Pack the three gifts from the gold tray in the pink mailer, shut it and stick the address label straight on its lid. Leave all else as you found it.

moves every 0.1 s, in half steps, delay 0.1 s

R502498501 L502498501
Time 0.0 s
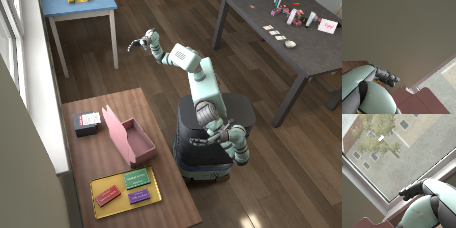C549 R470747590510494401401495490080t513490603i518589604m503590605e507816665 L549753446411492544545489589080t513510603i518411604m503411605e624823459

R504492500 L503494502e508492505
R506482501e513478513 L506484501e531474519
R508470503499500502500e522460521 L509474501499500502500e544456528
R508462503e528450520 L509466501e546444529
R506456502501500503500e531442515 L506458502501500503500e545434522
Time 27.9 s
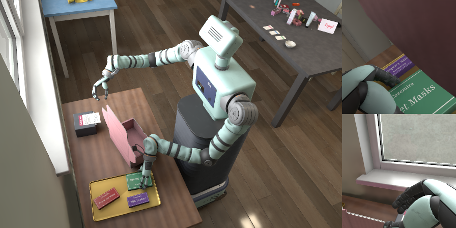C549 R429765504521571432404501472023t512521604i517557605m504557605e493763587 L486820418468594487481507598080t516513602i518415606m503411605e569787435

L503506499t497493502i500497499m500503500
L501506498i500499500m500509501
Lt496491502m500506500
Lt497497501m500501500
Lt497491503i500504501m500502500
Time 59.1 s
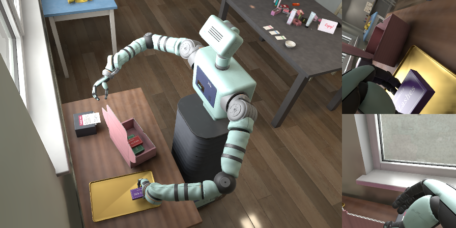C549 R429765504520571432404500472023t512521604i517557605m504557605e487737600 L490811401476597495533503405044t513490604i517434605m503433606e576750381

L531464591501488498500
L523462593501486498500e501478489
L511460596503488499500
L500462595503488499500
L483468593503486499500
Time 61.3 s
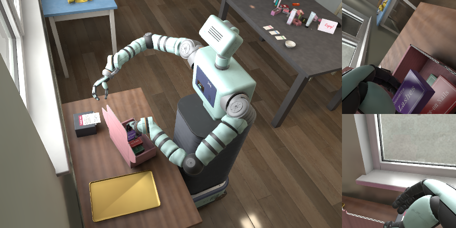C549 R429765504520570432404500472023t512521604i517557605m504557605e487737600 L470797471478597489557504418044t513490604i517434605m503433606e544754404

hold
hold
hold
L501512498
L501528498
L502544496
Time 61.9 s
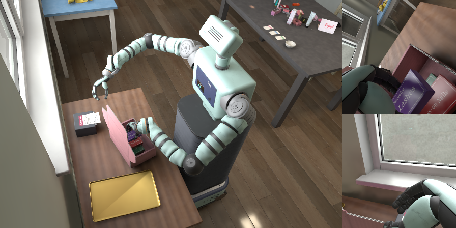C549 R429765504520570432404500472023t512521604i517557605m504557605e487737600 L470798471478597489557504418044t513490604i517434605m503433606e544755404

L501556498
L501554498
L503540499t500489499i500507499m500504499
L503526499t500496500i500502500m500501500
L503512499t500501500i500499500m500499500
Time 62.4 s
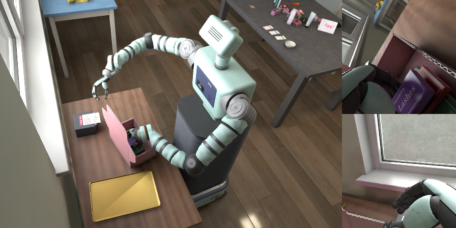C549 R429765504520571432404500472023t512521604i517557605m504557605e487737600 L470812471478597489557504418044t512491604i517434605m503433606e547761408

Lt500501500i500499500m500499500
L503500499t500501500i500498500m500498500
Lt500502500i500498500m500497500
Lt501505500i500493500m500493500
Lt501509500i500488500m500491500
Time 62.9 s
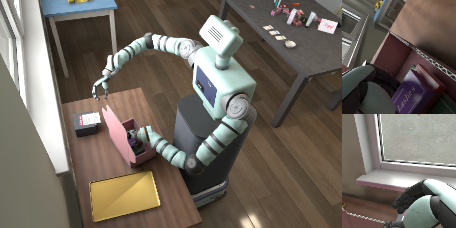C549 R429765504520571432404500472023t512521604i517557605m504557605e487737600 L470814471478597490557504418050t512494604i517431605m503430606e547761408

Lt500506500i500487500
Lt500502500i500494500
Li501500500
Li500502500
Li500502500
L503492499502498501500t500499500i500499500
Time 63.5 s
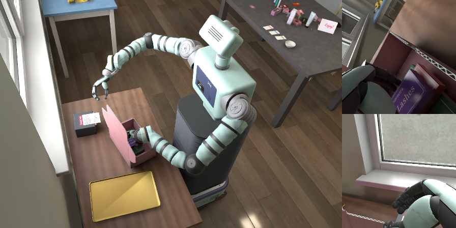C549 R429765504520570432404500472023t512521604i517557605m504557605e487737600 L470814471478597489557504418065t513500604i518421605m503422606e547762409

L503486499504494500500t500494500i500502500m500502499
L504476497509486500500t500498500i500502500m500502500
L504464497514480498500t500497500m500501500
L502456496519476499500t500493500i500505500m500503500
L503454495521472500500t500499500i500500499m501500500
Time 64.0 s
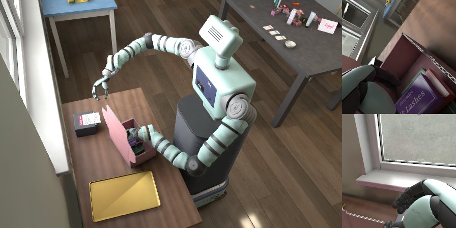C549 R429765504520570432404500472023t512521604i517557605m504557605e487737600 L470808470479598495566510426060t513496604i518423605m503423605e549762407

L509456491519472499500t500496500i500503500m500502500
L516462483519472499500t500501500i500502500m500503500e532522494
L520470474520472501500t500499500i500502500m499500500
L527476469520472501500t500495500i500504500m500501500
L528476467521472500500t500499500i500502500m500502500
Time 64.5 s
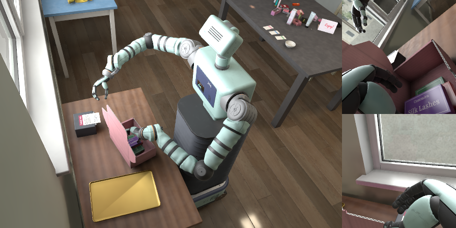C549 R429765504520570432404500472023t512521604i517557605m504557605e487737600 L473798466480598508584522450053t513492605i518427605m503426605e557767405

L529478466519472499500t500498500i500502500m500502500
L527478467519472499500t500494500i500505500m500504500
L527478467519472499500t500499500i500503500m500504500
L527476467521474500500t500497500i500503500m500502500
L524476463521472500500t500501500i500501500m500502500
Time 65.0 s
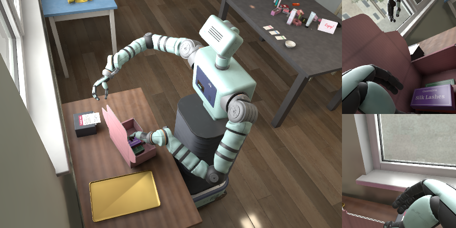C549 R429765504520570432404500472023t512521604i517557605m504557605e487737600 L481793458477595521594528479044t513488605i518432605m503430605e571773402

L522476462519472499500t500499500i500501500m500501500
L521474464519472499500t500494500i500504500m500503500
L520474466519472499500t500498500i500503500m500504500
L519474465519472499500t500496500i500503500m500502500
L517474464520472501500t500501500m500502500
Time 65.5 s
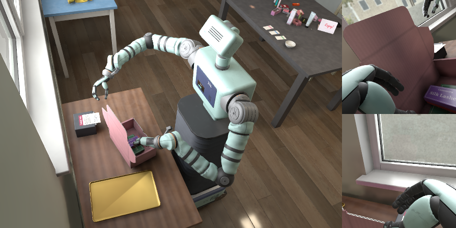C549 R429765504520570432404500472023t512521604i517557605m504557605e487737600 L486786448471590532596527510037t513484605i517435605m503434605e582776402

L515472463520472501500t500498500
L515472463519472499500t500494499i500504500m500503500
L512474464519472499500t500499500i500501500m500501500
L508472463521472500500t500496499i500503499m500502499
L506472463521472500500t500501500i500501500m500503500
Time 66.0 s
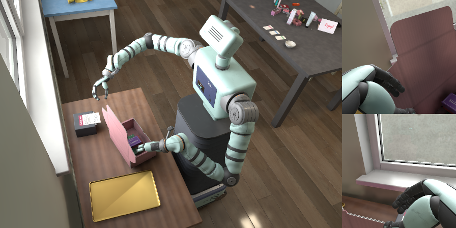C549 R429765504520571432404500472023t512521604i517557605m504557605e487737600 L489779438462584540589522540031t513481604i517438605m503436605e589779405

L505470464519472499500t500499500m500501500
L503470463519472499500t500496499i500503500m500501500
L501470464519472499500t500499500i500503500m500504500
L498470465519472499500t500498500i500501500m500502500
L494472468518472500500t500501501i500501500
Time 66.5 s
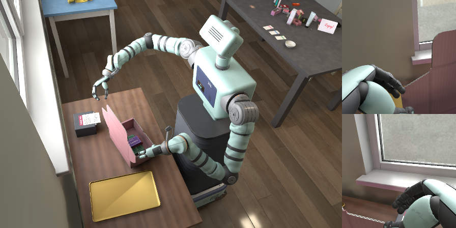C549 R429765504520571432404500472023t512521604i517557605m504557605e487737600 L489771428452576543575510565025t513479604i517442605m503440605e589781408

L492472469518474500500
L493476474514480498500t500495499i500504499m500502499
L498484483510486498500t500499500i501500500m500501500
L500490491504492500500t500494499i500502500m500502500
Lt500502501i500499501
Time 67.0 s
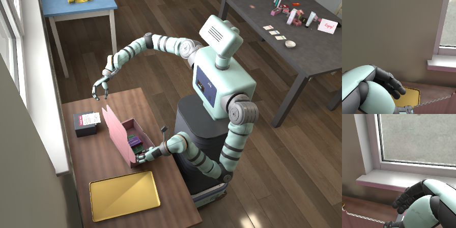C549 R429765504520571432404500472023t512521604i517557605m504557605e487737600 L487765421444571544561500579022t513477604i518443605m503441605e584782410

L503496499t500498500i500501500
Lt500503500i500499500
hold
R505502496 L498502504
R507510486 L491512509
R511522474 L483522516500498500500
R514534464 L474536525
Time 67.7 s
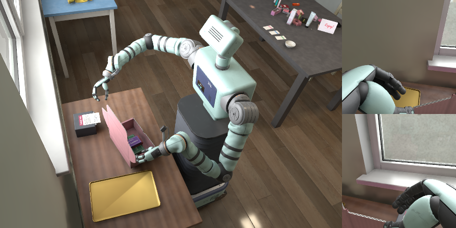C549 R430766503520571432404500472023t512521604i517557605m504557605e487739599 L485766421444570543561500579023t513478604i518443605m503442605e583782411

R514538460 L471538525
R515536463 L475534523
R512526473t500505500i500495500m500496500 L482524518t500496500i500504500m500504500
R508514484 L490512511
R506504492t500505500i500495500m500496500 L498504504i500504500m500504500
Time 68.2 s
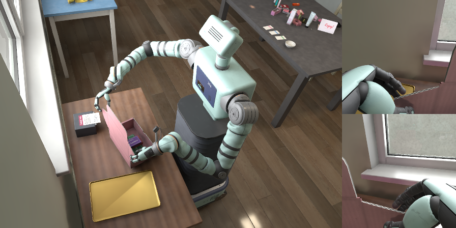C549 R432776493520570432404500472022t512522604i517556605m504556605e486747593 L478776428444571543560500580021t513478604i518444605m503443605e580784417

R505500496t500504500i500495500m500496500 L502500501t500497500i500504500m500504500
Rt500504500i500495500m500496500 Lt500497500i500504500m500504500
Rt500504500i500494500m500496500 Li500504500m500504500
Rt500504500i500494500m500496500 Lt499497500i500504500m500505500
R502496501500498500500t500504500i500494500m500495500 Lt499497500i500504500m500505500
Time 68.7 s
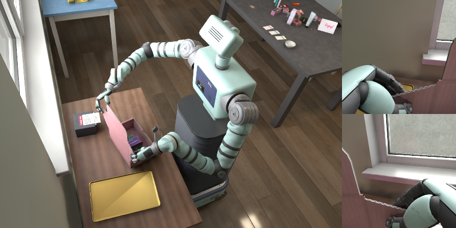C549 R433777492520571432404500472007t513529604i517548606m504550605e486748592 L477777428443571543560500580010t513472604i518450605m504450605e580785417

Rt500504500m500495500 Lt500497500i500505500m500505500
Rt500501500m499500500 Lt500497500i500505500m500505500
Rt501507498i500495498m500499499 Li500505500m500500499
Rt502513495i499491496m500497498 Lt501495499i500503499m500502499
Rt502516493i499490495m501495497 Lt501489496i499505497m500504498
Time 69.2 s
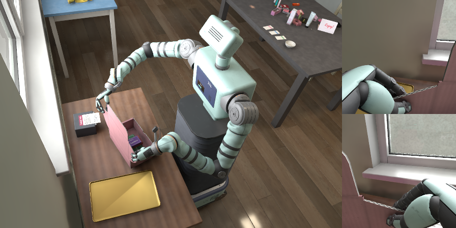C549 R433777492521571432404500471001t513531605i518543606m503547605e486748592 L477777428443571543560500580002t512470604i518456606m503454606e580784417

Lt502485494i499508495m500506497
Rt502515494i500489496m500494498
R501496503 Lt502483494i500509495m501507497
Lt502484494
Lm501508497
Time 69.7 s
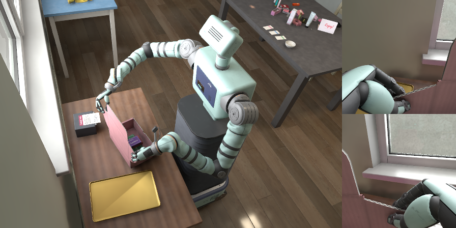C549 R433777493521570432404500471000t513533604i520542606m503546605e486748592 L477777428444571543560500580000t512468604i518458604m503455605e580785417

hold
hold
R504496500502506501500 L504496500500494500500
R506496501502514501500 L505496503502488501500
R510496503500522500500 L508498506502478501500
R513496505500530500500 L509498509500470500500e492514545
